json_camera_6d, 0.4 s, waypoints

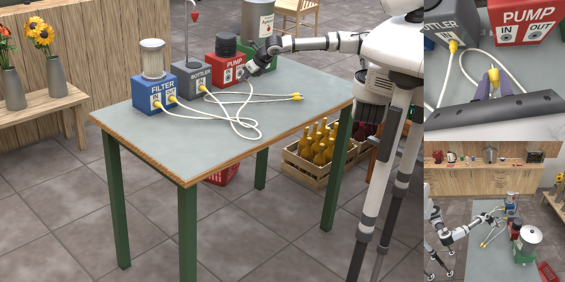R 133 -265 1985, -49 48 72, 60 -41 69, 20. Camera 894, 2 -85 -52
{"arm": {"position": [0.133, -0.265, 1.985], "rotation": [-0.630, -0.772, 0.087, 0.599, -0.412, 0.687], "gripper": 0.020}}

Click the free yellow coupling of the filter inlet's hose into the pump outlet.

{"arm": {"position": [0.180, -0.290, 2.074], "rotation": [-0.533, -0.830, 0.164, 0.731, -0.354, 0.584], "gripper": 0.000}}
